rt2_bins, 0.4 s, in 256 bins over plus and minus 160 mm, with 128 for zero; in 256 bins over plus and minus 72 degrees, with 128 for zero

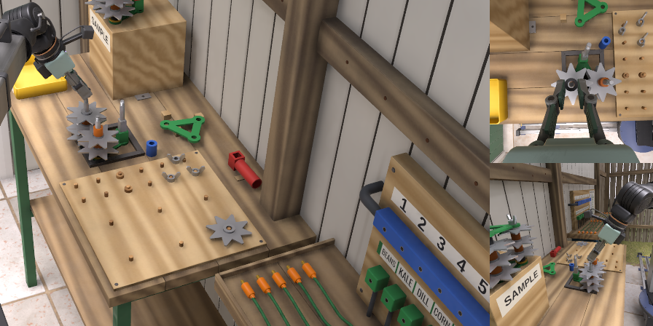R 670 -487 119, 0 -52 -85, -100 0 0, 21. Base. Camera -866 -1 1184, 67 -41 -62, -46 -88 10

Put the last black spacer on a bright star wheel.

0 128 128 106 127 128 128 231 128 128 128
